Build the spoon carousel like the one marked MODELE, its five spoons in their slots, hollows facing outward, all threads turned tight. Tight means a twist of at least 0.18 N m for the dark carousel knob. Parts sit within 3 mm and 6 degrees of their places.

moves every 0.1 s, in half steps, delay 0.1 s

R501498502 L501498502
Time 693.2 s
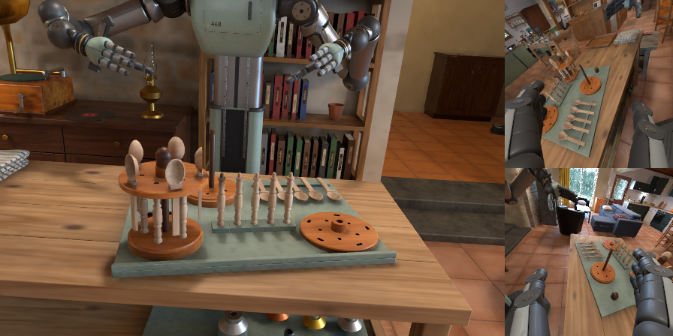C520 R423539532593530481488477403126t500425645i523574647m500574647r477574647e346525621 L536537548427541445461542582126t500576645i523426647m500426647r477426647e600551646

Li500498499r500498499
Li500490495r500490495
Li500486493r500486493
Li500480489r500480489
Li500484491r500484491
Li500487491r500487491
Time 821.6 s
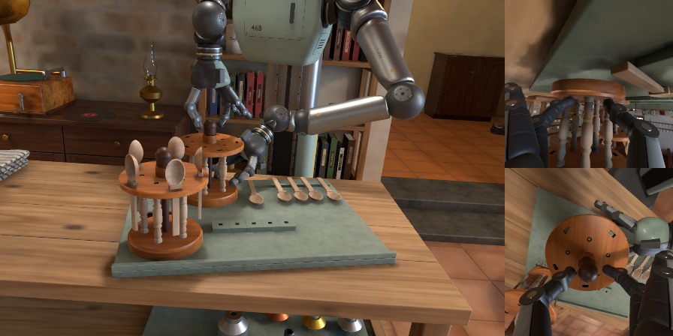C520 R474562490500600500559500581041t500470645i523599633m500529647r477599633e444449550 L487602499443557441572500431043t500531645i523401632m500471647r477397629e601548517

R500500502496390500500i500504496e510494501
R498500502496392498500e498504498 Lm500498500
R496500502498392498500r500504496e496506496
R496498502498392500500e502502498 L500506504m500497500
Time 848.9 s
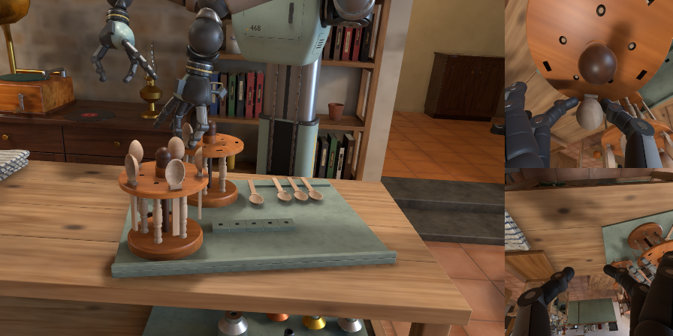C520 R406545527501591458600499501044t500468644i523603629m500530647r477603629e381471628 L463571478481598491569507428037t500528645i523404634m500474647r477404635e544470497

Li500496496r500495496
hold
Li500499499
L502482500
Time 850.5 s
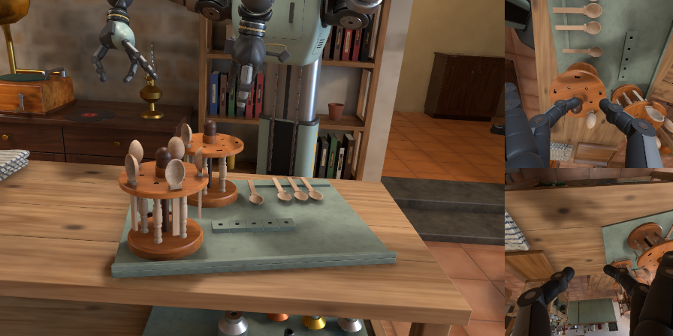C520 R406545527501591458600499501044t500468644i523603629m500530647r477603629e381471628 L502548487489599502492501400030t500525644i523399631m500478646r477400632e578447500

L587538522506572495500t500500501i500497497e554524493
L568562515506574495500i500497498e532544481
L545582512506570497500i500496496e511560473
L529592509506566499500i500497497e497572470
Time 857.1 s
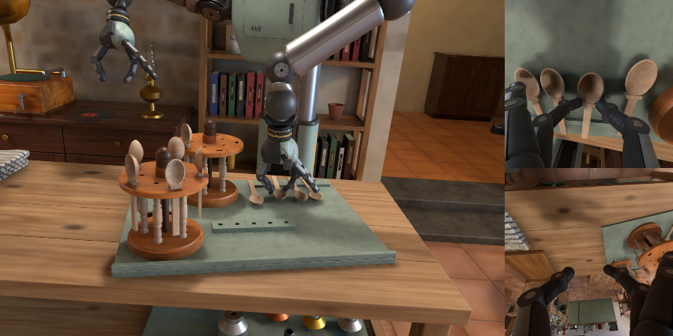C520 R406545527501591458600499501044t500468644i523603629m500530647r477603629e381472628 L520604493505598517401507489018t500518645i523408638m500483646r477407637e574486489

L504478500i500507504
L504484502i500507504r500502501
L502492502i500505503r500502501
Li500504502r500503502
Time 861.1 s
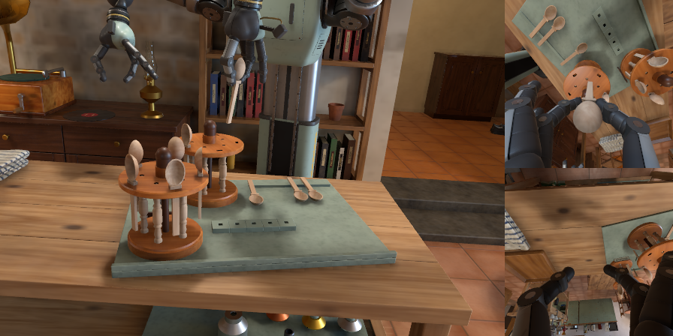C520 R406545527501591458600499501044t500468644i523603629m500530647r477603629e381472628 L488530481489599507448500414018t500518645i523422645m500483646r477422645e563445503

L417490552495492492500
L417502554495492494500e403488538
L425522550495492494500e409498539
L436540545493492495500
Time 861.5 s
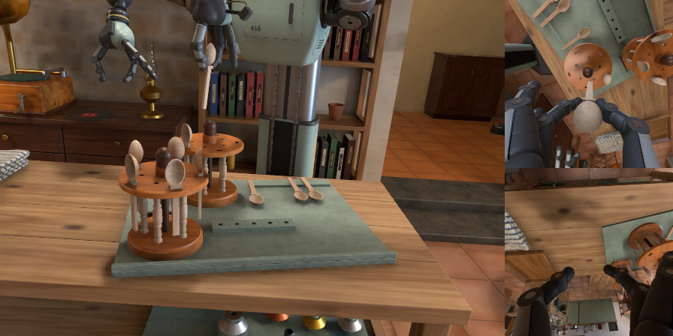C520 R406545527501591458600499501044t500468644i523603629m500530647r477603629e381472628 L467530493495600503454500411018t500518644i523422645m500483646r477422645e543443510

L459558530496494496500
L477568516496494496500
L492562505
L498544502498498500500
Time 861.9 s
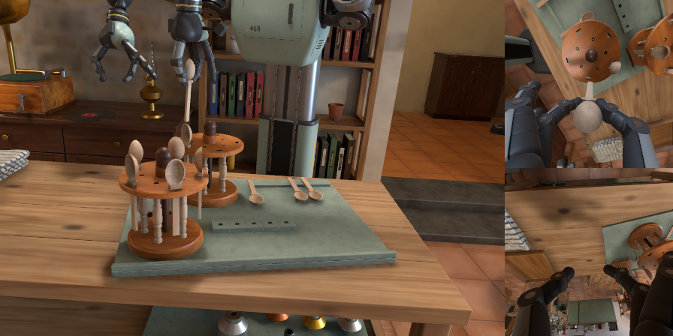C520 R406545527501591458600499501044t500468644i523603629m500530647r477603629e382471627 L460543497499600500458499409018t500518644i523422645m500483646r477422645e533450511

L502520504
L503504506
hold
hold
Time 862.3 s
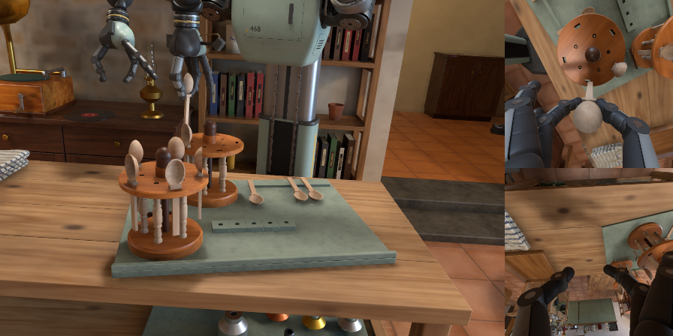C520 R406545527501591458600499501044t500468644i523603629m500530647r477603629e382472628 L460547498499600499459499409018t500518644i523422645m500483646r477422645e532452510

L502500502505506493500
L500504502509510489500
L498506502505508491500
L500508502
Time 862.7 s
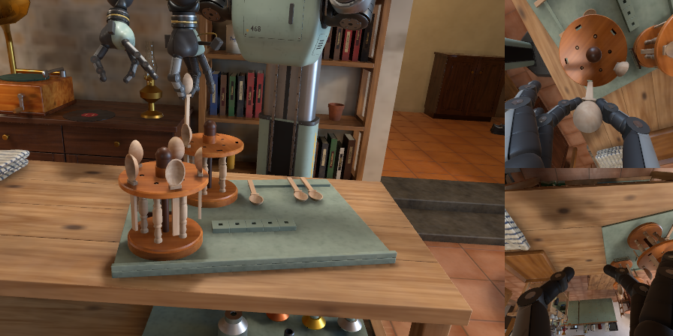C520 R406545527501591458600499501044t500468644i523603629m500530647r477603629e382472628 L459548498504600503455504411018t500518644i523422645m500483646r477422645e527453513

L504508502
L506508501
Lt500492497m500509497
hold
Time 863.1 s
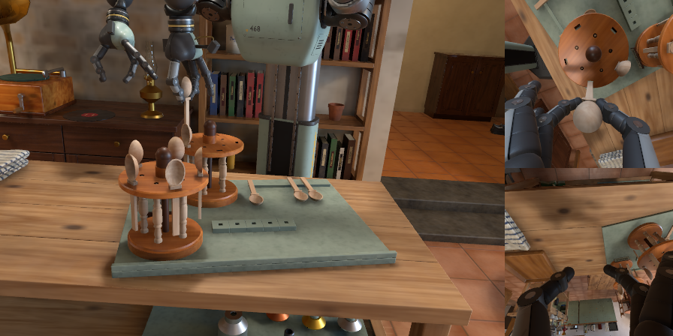C520 R406545527501591458600499501044t500468644i523603629m500530647r477603629e382472628 L460550498505600503454505411018t500518644i523422645m500483646r477422645e527454513

hold
hold
hold
L504520502
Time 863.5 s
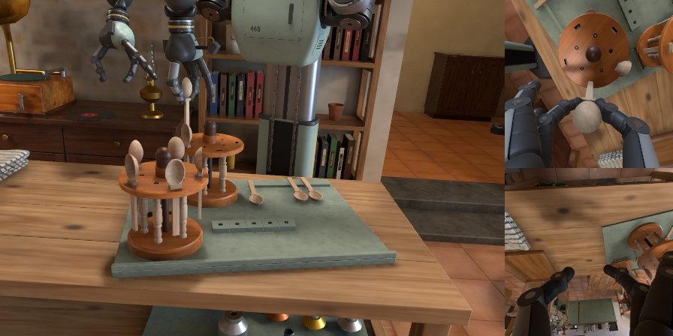C520 R406545527501591458600499501044t500468644i523603629m500530647r477603629e382472628 L459550498505600503454505411017t500518644i523422645m500483646r477422645e527454513

L504544502
L504556502
L502558500
L502554502
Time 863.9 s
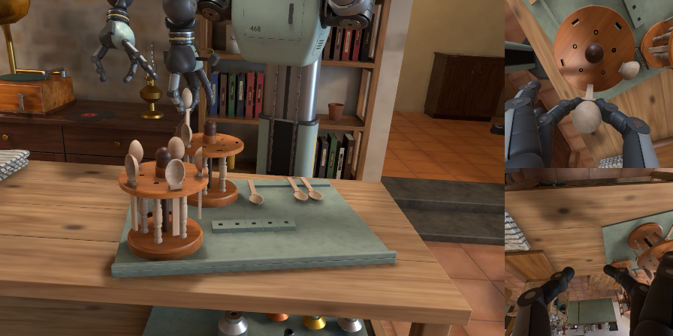C520 R406545527501591458600499501044t500468644i523603629m500530647r477603629e382472628 L459561498505600503454505411017t500518644i523422645m500483646r477422645e525461510

L502546502
L504536502
L504526502
L502514502
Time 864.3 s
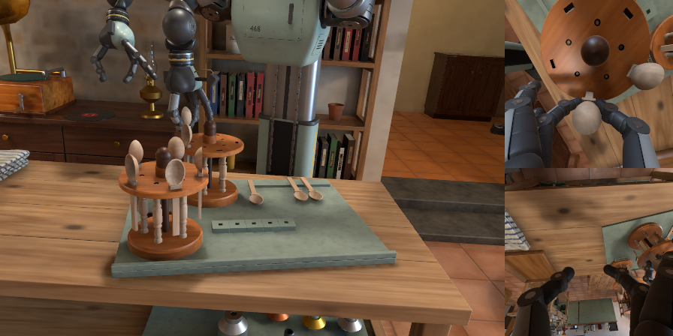C520 R406545527501591458600499501044t500468644i523603629m500530647r477603629e382472628 L459569498505600503454505411017t500518644i523422645m500483646r477422645e524467509

hold
hold
L504498504
hold
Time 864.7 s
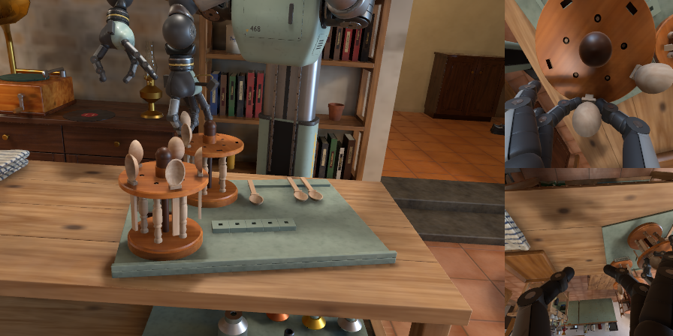C520 R406545527501591458600499501044t500468644i523603629m500530647r477603629e382472628 L459571498505600503454505411017t500518644i523422645m500483646r477422645e524467509

L504498502t500495499m500507498
L504498502502500500500t500498499m500503499
Lt500501500m500499500
hold
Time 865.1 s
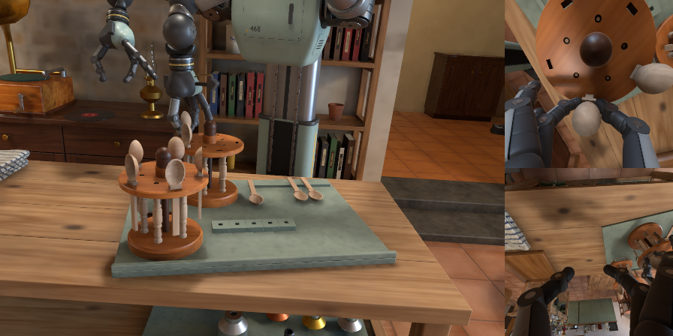C520 R406545527501591458600499501044t500468644i523603629m500530647r477603629e382472628 L459571498505600503454505411019t500519644i523422645m500482646r477422645e524467509

Lt500501500m500499500
Lt500501500m500499500
Lt500503500m500497500
Lt500508500i500492496m500493500r500492496
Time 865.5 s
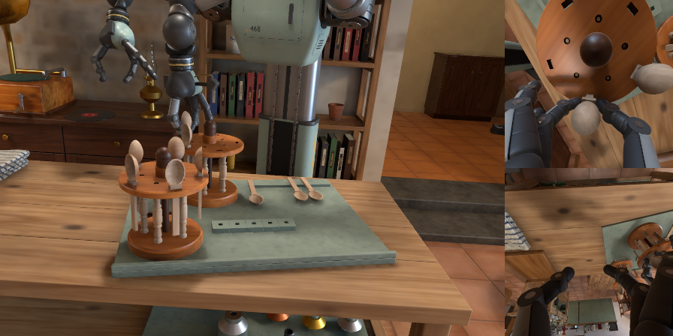C520 R406545527501591458600499501044t500468644i523603629m500530647r477603629e382472628 L459571498505600503454505411022t500520645i523422645m500480646r477422645e524467509

Lt500510500i500486492m500491500r500486493
Li500484491r500486492
Li500485490r500487491
Li500488491r500489492
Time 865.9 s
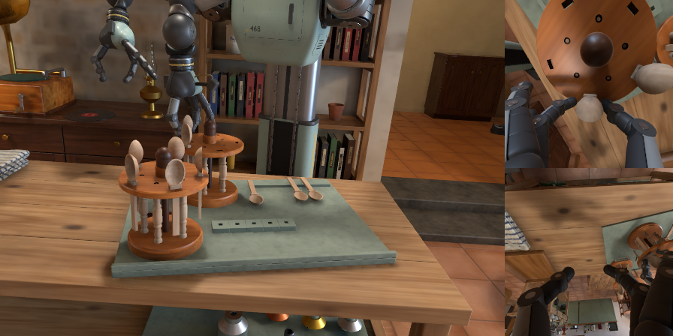C520 R406545527501591458600499501044t500468644i523603629m500530647r477603629e382472628 L459571498505600503454505411039t500529645i523408638m500472646r477409638e524467509

L502494502r500490492
L496470504i500495495
L488442505
L489424507500502500500r500496497e492456525
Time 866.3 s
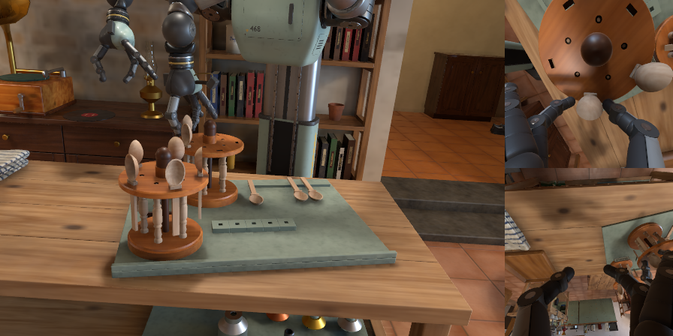C520 R406545527501591458600499501044t500468644i523603629m500530647r477603629e382472628 L458564498505600503454505411041t500530645i523399630m500471646r477401632e523464511

L501424508500504500500r500496496
L540446502502512502500
L586472496504522504500t500499500i500499500m500501500r500499499
L609490489506526503500t500496500m500505500
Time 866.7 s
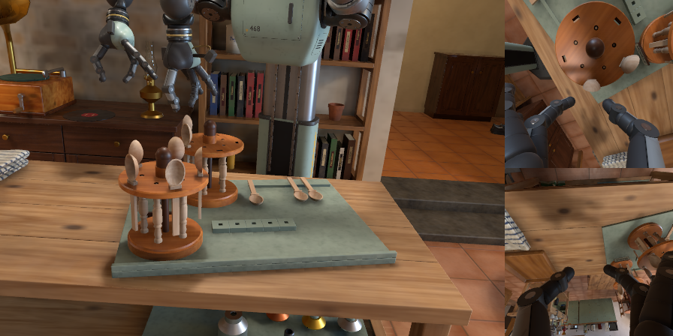C520 R406545528501591458600499501044t500468644i523603629m500530647r477603629e381471628 L462553499504600504448506415041t500530645i523398629m500471646r477398629e533454508

L615498489506528503500
L612500491506528503500t500499500m500501500e598480472
L610498495506526503500t500497500i500502501m500505499r500501501
L610498495504526504500t500499500i500501500m500501500r500499500
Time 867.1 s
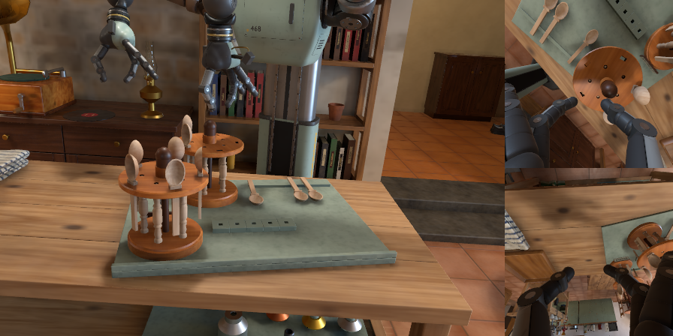C520 R406545527501591458600499501044t500468644i523603629m500530647r477603629e382472628 L490552497501600508430507429034t500527645i523398629m500475646r477398629e557449501

L610504493504528502500m500502500
L602522492506528503500t500496499i500501501m500506499r500502502
L592546493506528503500t500500501i500499499m500500501r500501500
L576566494504528504500t500497499i500500501m500504499r500501500e562554476
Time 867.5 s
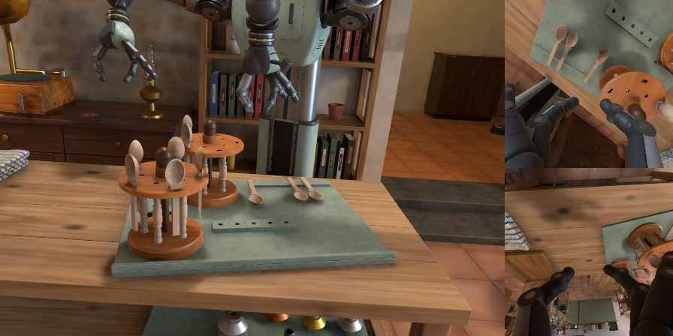C520 R406545528501591458600499501044t500468644i523603629m500530647r477603629e381472628 L509556496500599511417506444029t500525644i523399630m500479646r477398630e577451499

L560578496505528506500t500500501i500499499m500497501r500498498e553578471
L550586497505526506500e540574476
L544588498504526504500e532578479
L540588500504526504500
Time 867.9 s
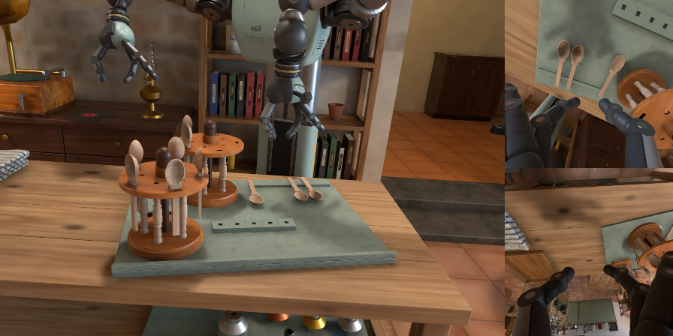C520 R406545527501591458600499501044t500468644i523603629m500530647r477603629e381472628 L522574495498599514407504462030t500525645i523400632m500478647r477400632e588467493

L540588500503524506500i500498498e527570489
L538582498503522506500i500498498r500497497e525568491
L532576499502518504500e518560494
L522564500502512504500e508552497
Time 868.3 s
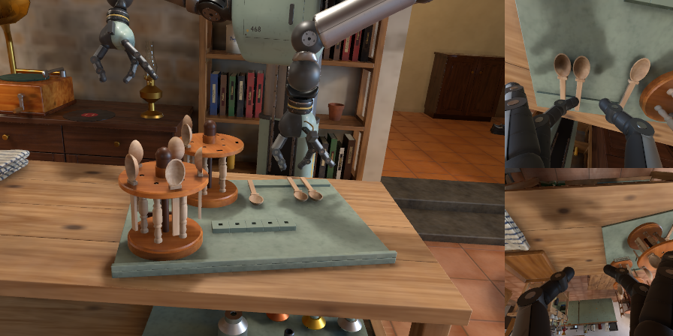C520 R406545527501591458600499501044t500468644i523603629m500530647r477603629e381472628 L530593494497598517402501479030t500525645i523403634m500477647r477399631e593482491

L512546501500508502500i500498498e508544497
L504522502
hold
Li500496497
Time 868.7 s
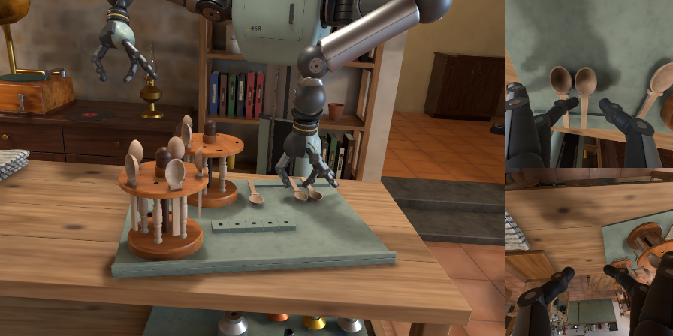C520 R406545527501591458600499501044t500468644i523603629m500530647r477603629e381472628 L532602494497598518401500484030t500525645i523405635m500477647r477400631e594487491

hold
hold
Li500496496
L502498502500498500500i500496496
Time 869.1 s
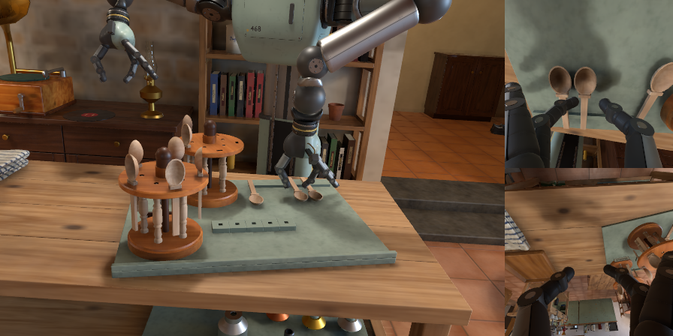C520 R406545527501591458600499501044t500468644i523603629m500530647r477603629e381472628 L532601494497598518401500484030t500525645i523401632m500477647r477400631e594487491

L504498504
L504504504500498500500
L502512502
L500514502
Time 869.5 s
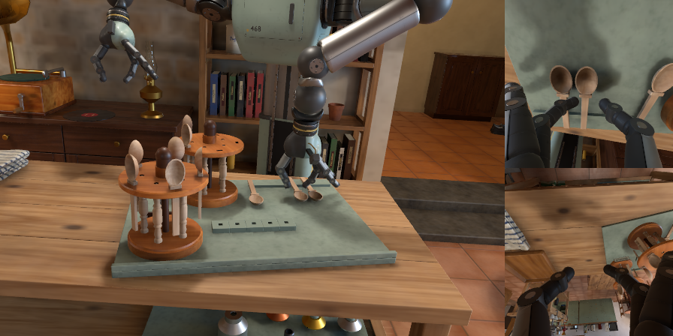C520 R406545527501591458600499501044t500468644i523603629m500530647r477603629e381472628 L532602494497598518402500483030t500525645i523401633m500477647r477400631e594488491

L500510500
L498504500
L496502500
L494502501
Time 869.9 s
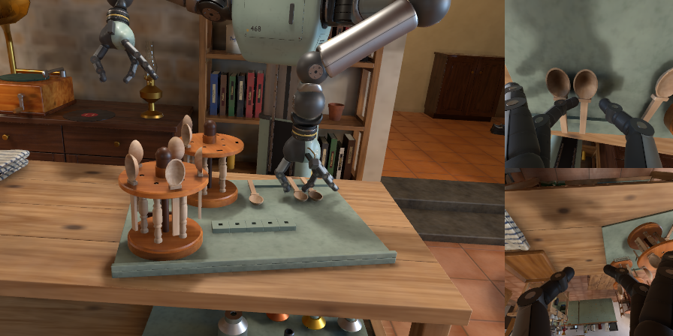C520 R406545527501591458600499501044t500468644i523603629m500530647r477603629e381472628 L532604494497598518402500483031t500525645i523401633m500477647r477400631e593489491

L494502501
L494502501
L494502501
L494502501
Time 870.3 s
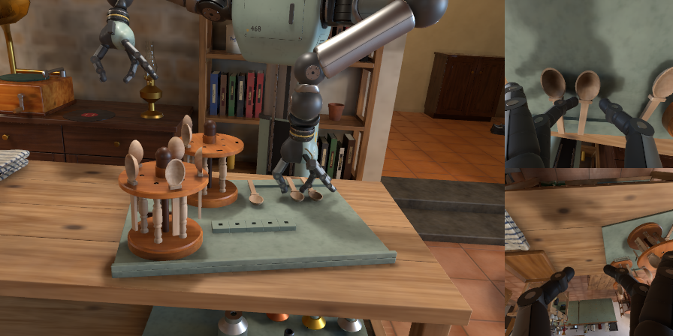C520 R406545527501591458600499501044t500468644i523603629m500530647r477603629e381472628 L530605494497598518402500483031t500525645i523401633m500477647r477400631e591490491

L496502500
L498502500
hold
L502496502
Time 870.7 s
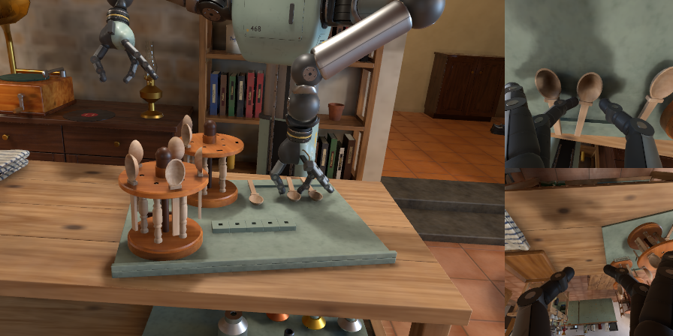C520 R406545527501591458600499501044t500468644i523603629m500530647r477603629e381472628 L529606494497598518402500483031t500525645i523401633m500477647r477400631e590490490

L504494502
L506492501
L506492501
L504494502
